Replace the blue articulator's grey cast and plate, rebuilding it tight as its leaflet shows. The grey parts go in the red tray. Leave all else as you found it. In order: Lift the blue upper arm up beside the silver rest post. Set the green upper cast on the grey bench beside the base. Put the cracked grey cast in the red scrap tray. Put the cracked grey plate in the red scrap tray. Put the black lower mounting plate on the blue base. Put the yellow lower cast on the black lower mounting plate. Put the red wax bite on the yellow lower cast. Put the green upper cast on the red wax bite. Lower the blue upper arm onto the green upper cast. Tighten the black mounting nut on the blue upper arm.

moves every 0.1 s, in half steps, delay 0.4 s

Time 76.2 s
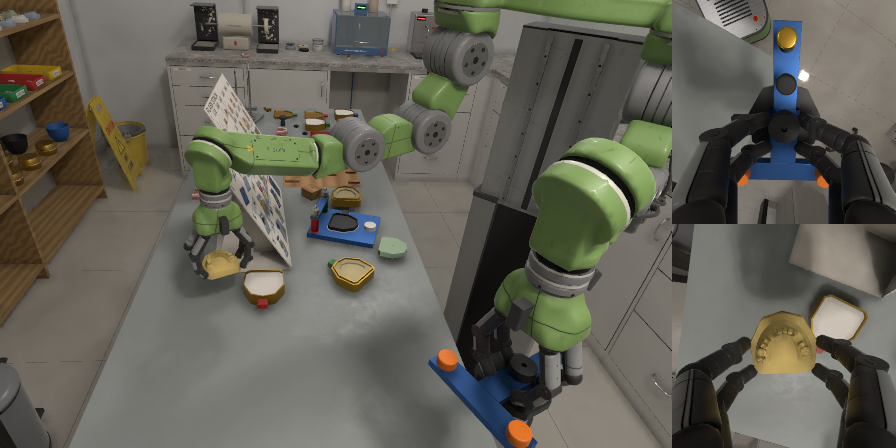C533 R452645434499600500591501542071t519456647i518543647m482541646r482459646e521592472 L559608339500600500551500414025t518521646i518479645m482479645r482520645e607572393

R586484488500542497500
R585484493500542500500
R585484496500542497500
R585484502500540497500e547500517
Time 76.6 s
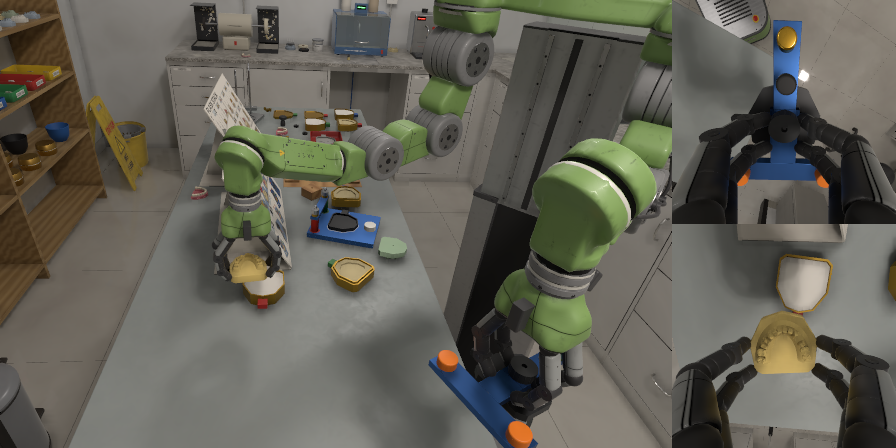C533 R468642428499600500599501514071t519456647i518543647m482541646r482459646e531596472 L559608338500600500551500414025t518521646i518479645m482479645r482520645e607572393

R585484505500540497500
R587484511501542499500
R586486515501542499500
R584486516500540497500
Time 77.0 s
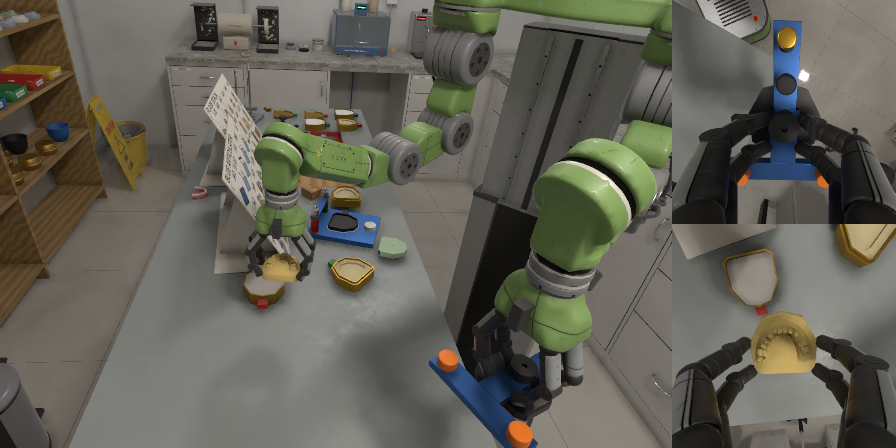C533 R485639426499600499599501485071t519456647i518543647m482541646r482459646e542599476 L559608339500600500551500414025t518521646i518479645m482479645r482520645e607572393

R577488517500536497500
R559490515500528497500
R539494511501518499500
R521496505
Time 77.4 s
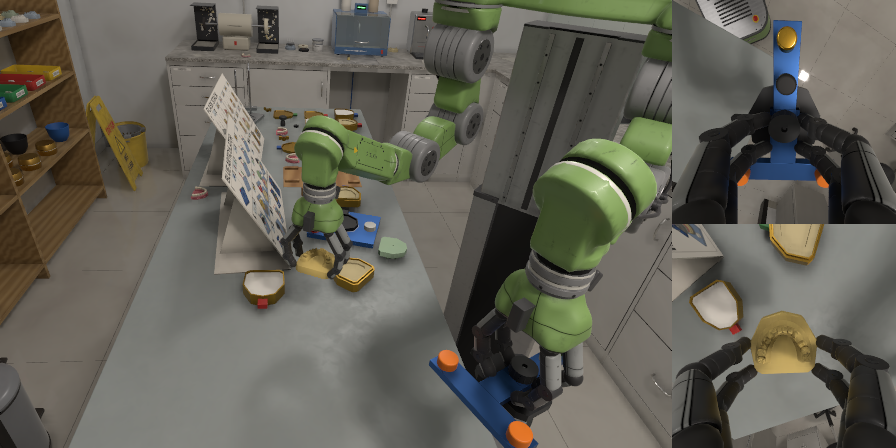C533 R502636428499600500590501457071t519456647i518543647m482541646r482459646e553600483 L559608339500600500551500414025t518521646i518479645m482479645r482520645e607572393

hold
hold
hold
hold
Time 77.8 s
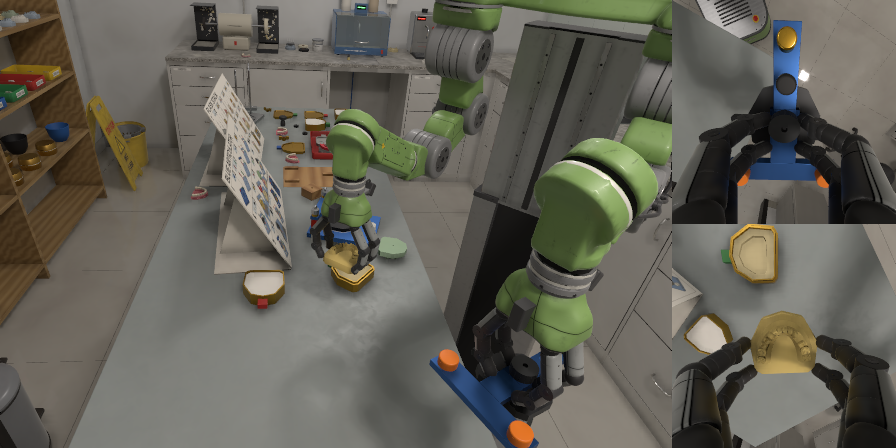C533 R513634431499600500581501442071t519456647i518543647m482541646r482459646e558600487 L560608339500600500551500414025t518521646i518479645m482479645r482520645e607572393

hold
R501500504
R501500504
hold
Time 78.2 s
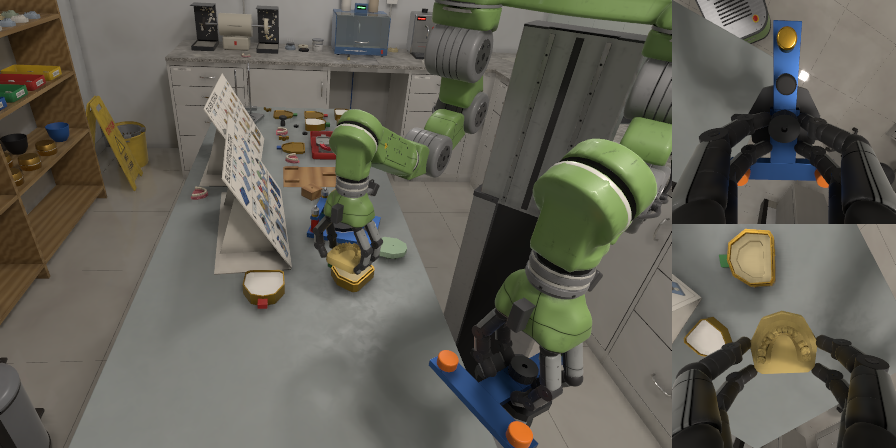C533 R513634431500600500581500442071t519456647i518543647m482541646r482459646e558599487 L559608338500600500551500414025t518521646i518479645m482479645r482520645e607572393

R503498503
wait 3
B499500498
B498499495
B497498491
B496498489
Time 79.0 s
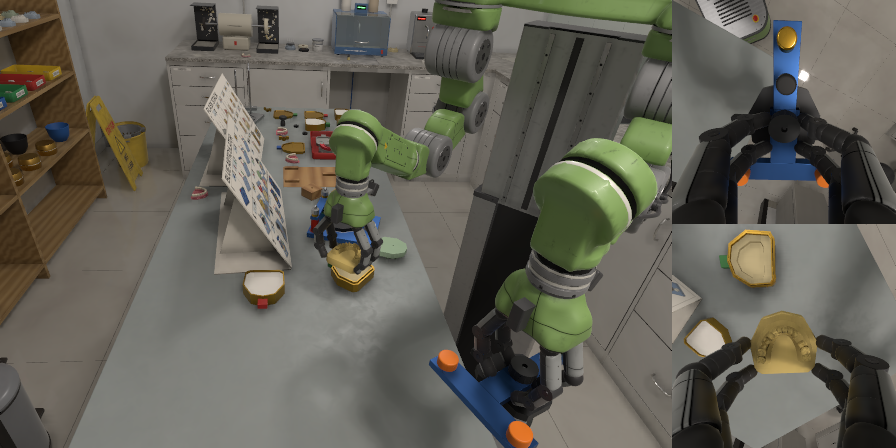C533 R513634431500600500581500442071t519456647i518543647m482541646r482459646e558600487 L559608339500600500550500414025t518521646i518479645m482479645r482520645e607572393

B495498487
B495497486
B495496484
B494497483
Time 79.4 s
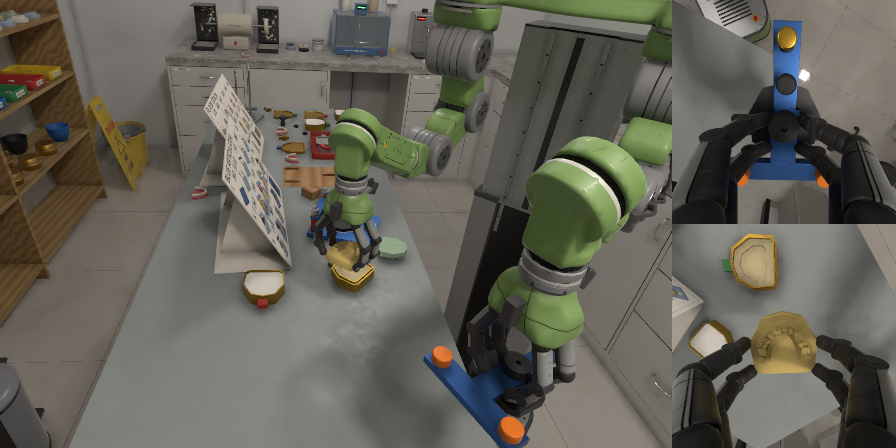C533 R512634435500600500580500440071t519456647i518543647m482541646r482459646e559600489 L556608341500600500548500412025t518521646i518479645m482479645r482520645e606572395

B494497483
B494497483
B494496483
B494497483
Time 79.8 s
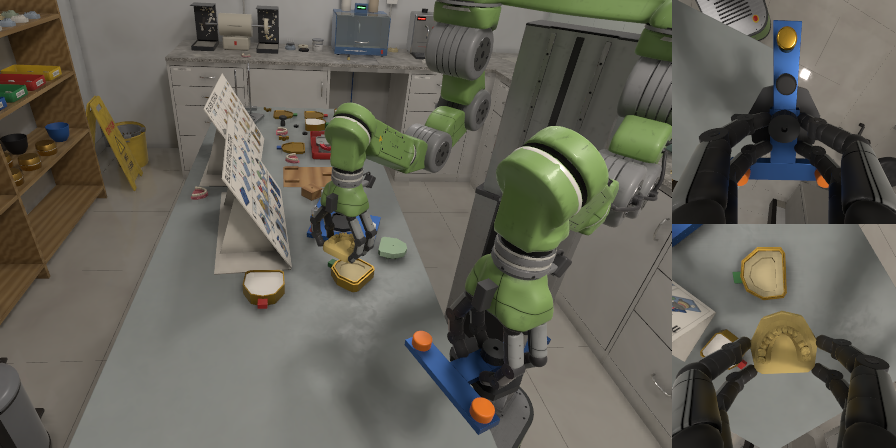C533 R510634443500600500577500436071t519456647i518543647m482541646r482459646e559600495 L550608347500600500544500410025t518521646i518479645m482479645r482520645e602572398

B494497485
B495498487
B496498489
B497498491
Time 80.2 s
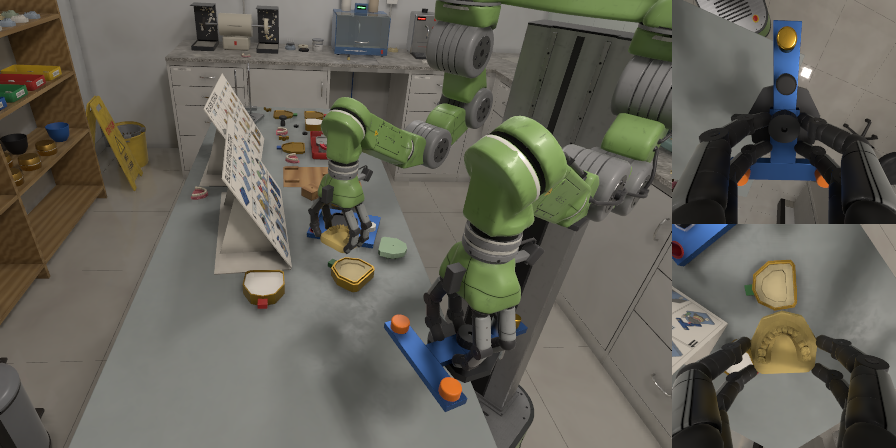C533 R508634451500600500574500432071t519456647i518543647m482541646r482459646e561600501 L544608354500600500540500408025t518521646i518479645m482479645r482520645e598572402

B498498494
hold
B498499495
B494497484
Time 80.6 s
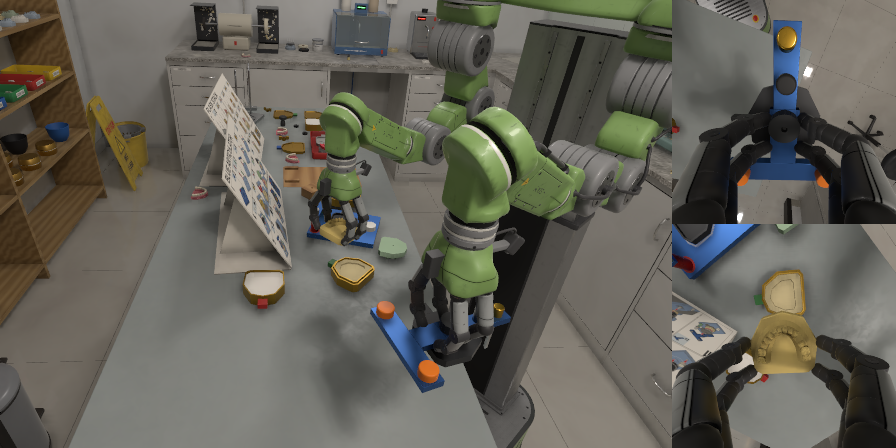C533 R508634456500600500572500430071t519456647i518543647m482541646r482459646e561600504 L540608358500600500537500407025t518521646i518479645m482479645r482520645e596572405

B489494468
B483492453
B478490440
B475488432
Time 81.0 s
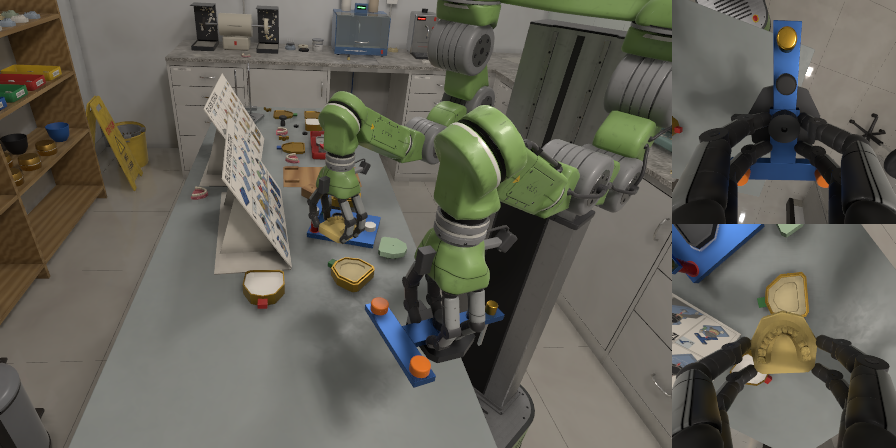C533 R507634459500600501570501429071t519456647i518543647m482541646r482459646e562600507 L538608360500600500535500406025t518521646i518479645m482479645r482520645e594572407

B473487426
B472487426
B473487428
B477488435
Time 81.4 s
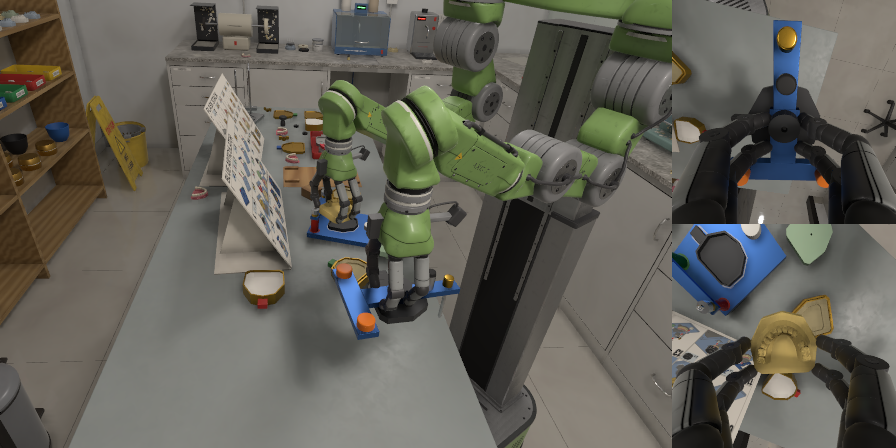C533 R507634487500600500558501419071t519456647i518543647m482541646r482459646e569600525 L522608384500600500520500402025t518521646i518479645m482479645r482520645e585572421

B481490445
B485493459
B491496475
hold
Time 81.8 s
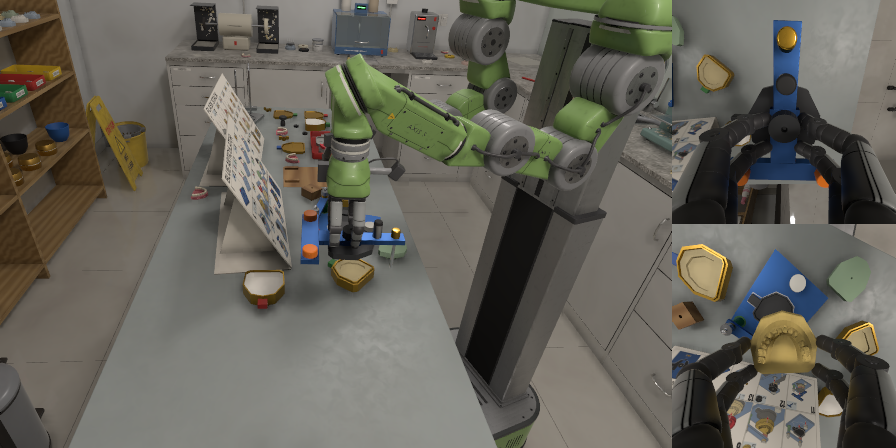C533 R514634526500600500538500408071t519456647i518543647m482541646r482459646e581600546 L505608422500600500497500400025t518521646i518479645m482479645r482520645e575572441

hold
hold
hold
hold
